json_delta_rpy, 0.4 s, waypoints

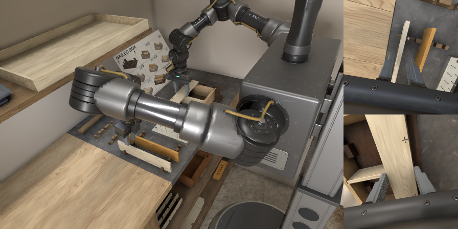R 561 -204 896, 0 -2 -100, 100 4 0, 52. L 562 200 899, 17 1 -98, 4 -100 0, 26. Base. Camera -36 672 1589, 48 -62 -62, -83 -56 -9

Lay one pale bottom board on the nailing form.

{"right": {"position": {"x": 2.6, "y": -0.6, "z": -5.3}, "rotation": {"roll": 1.0, "pitch": -0.4, "yaw": 0.0}, "grip": 0.39}, "left": {"position": {"x": 0.0, "y": 0.2, "z": 0.0}}}
